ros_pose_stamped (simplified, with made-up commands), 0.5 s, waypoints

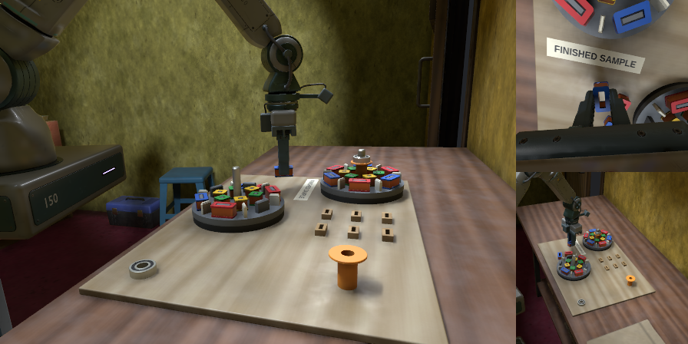R 554 135 860, -1 0 -100, 7 -100 0, 20. Camera 579 -613 1042, -10 96 -25, 99 9 -5
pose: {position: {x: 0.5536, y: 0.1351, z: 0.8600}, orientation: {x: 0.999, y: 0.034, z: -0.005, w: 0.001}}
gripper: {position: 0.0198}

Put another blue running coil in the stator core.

pose: {position: {x: 0.5041, y: 0.0729, z: 0.8858}, orientation: {x: 0.997, y: -0.075, z: -0.002, w: -0.001}}
gripper: {position: 0.0000}
